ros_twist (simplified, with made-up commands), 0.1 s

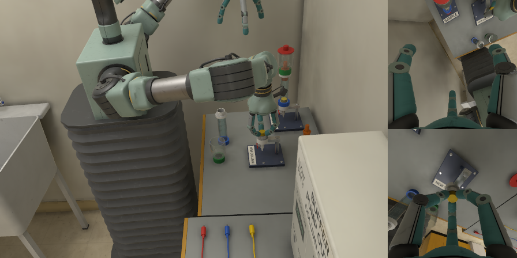R 471 -136 117, 0 0 -100, 0 -100 0, 16, tips 0 -15 146, 14 8 146, -14 8 146. L 446 97 409, 0 0 -100, 0 -100 0, 142, tips 0 82 147, 71 -41 147, -71 -41 147. Base. Camera 306 -1057 844, -5 80 -60, 99 -3 -12

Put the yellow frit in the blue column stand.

right_twist: {linear: {x: 0.000, y: 0.000, z: 0.000}, angular: {x: 0.00, y: 0.00, z: 0.00}}
right_gripper: {position: 0.001}
right_thumb: {thumb_x: 0.000, thumb_y: -0.060, thumb_z: 0.030}
right_index: {index_x: 0.070, index_y: 0.040, index_z: 0.040}
right_middle: {middle_x: -0.070, middle_y: 0.030, middle_z: 0.040}
left_twist: {linear: {x: 0.000, y: 0.000, z: 0.000}, angular: {x: 0.00, y: 0.00, z: 0.00}}
left_gripper: {position: 0.142}
left_thumb: {thumb_x: 0.000, thumb_y: 0.000, thumb_z: 0.000}
left_index: {index_x: 0.000, index_y: 0.000, index_z: 0.000}
left_middle: {middle_x: 0.000, middle_y: 0.000, middle_z: 0.000}
cmd_vel: {linear: {x: 0.000, y: 0.000}, angular: {z: 0.00}}
